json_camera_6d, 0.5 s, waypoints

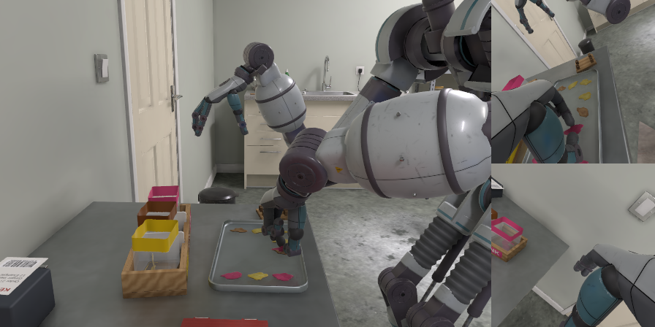R -76 -104 1207, 0 97 26, -99 2 -10, 119, tips 21 -14 152, 30 130 154, 6 130 155. L 75 177 806, -1 96 27, 42 24 -88, 5, tips 24 -38 134, 27 -72 136, 9 -54 82. Base. Camera 418, 0 -97 -26
{"right": {"position": [-0.076, -0.104, 1.207], "rotation": [0.101, 0.254, -0.962, -0.995, 0.023, -0.098], "gripper": 0.119, "thumb": [0.021, -0.014, 0.152], "index": [0.030, 0.130, 0.154], "middle": [0.006, 0.130, 0.155]}, "left": {"position": [0.075, 0.177, 0.806], "rotation": [0.910, -0.104, 0.402, 0.415, 0.244, -0.876], "gripper": 0.005, "thumb": [0.024, -0.038, 0.134], "index": [0.027, -0.072, 0.136], "middle": [0.009, -0.054, 0.082]}, "base": [0.000, 0.000, 0.000]}

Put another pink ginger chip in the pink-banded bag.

{"right": {"position": [-0.076, -0.104, 1.207], "rotation": [0.101, 0.254, -0.962, -0.995, 0.022, -0.098], "gripper": 0.119, "thumb": [0.021, -0.014, 0.152], "index": [0.030, 0.130, 0.154], "middle": [0.006, 0.130, 0.155]}, "left": {"position": [0.049, 0.149, 0.815], "rotation": [0.910, -0.106, 0.401, 0.415, 0.245, -0.876], "gripper": 0.000, "thumb": [0.024, -0.041, 0.132], "index": [0.027, -0.069, 0.134], "middle": [0.009, -0.055, 0.081]}, "base": [0.000, 0.000, 0.000]}
